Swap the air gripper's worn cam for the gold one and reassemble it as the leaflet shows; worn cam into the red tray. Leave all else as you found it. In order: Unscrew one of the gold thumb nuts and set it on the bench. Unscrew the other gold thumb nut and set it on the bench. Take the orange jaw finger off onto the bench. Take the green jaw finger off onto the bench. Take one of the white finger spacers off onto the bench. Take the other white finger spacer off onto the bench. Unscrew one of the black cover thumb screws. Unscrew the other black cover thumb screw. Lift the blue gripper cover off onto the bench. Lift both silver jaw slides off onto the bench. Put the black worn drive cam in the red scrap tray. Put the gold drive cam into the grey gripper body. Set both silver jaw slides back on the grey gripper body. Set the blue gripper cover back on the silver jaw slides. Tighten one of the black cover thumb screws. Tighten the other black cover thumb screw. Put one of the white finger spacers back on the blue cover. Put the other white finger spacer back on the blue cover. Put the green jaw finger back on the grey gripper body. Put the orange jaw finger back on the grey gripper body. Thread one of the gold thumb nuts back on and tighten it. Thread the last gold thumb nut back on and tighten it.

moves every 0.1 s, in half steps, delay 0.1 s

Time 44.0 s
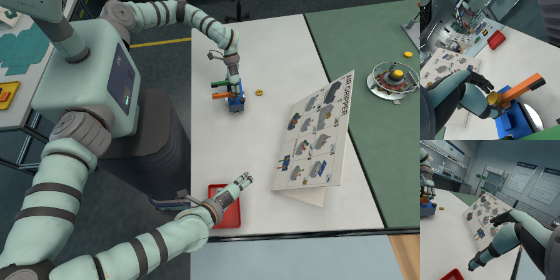C562 R497658290513585551587466535081t513490603i518589604m503590605e420585234 L502683400500600500476500597041t513488604i518435605m504435605e449638476

L501494487
L501492477
L492494479
L484496482
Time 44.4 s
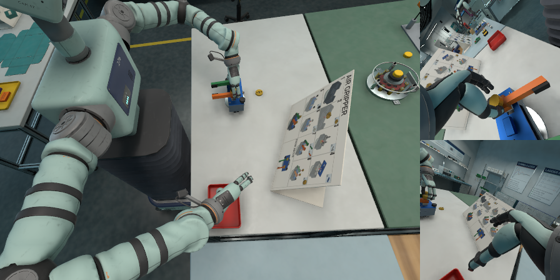C562 R497658290513585551587466535081t513490603i518589604m503590605e420585234 L502682397500600500476500597041t513488604i518435605m504435605e451638475

L487496478
L494496475t501494500
L503496473
L510498476t499492500
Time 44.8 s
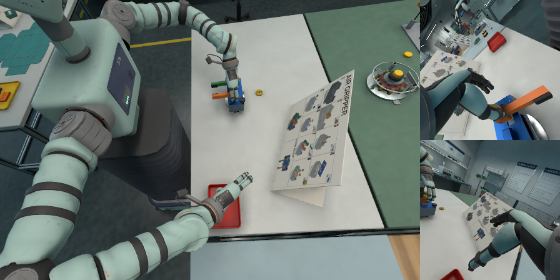C562 R497658291513585551587466535081t513490603i518589604m503590605e420585234 L500682393500600500476500597045t514492604i518435605m504435605e452638473

L518498484t498492500
L525496494t497494500
L525498507t496497500
L517498517t497499500
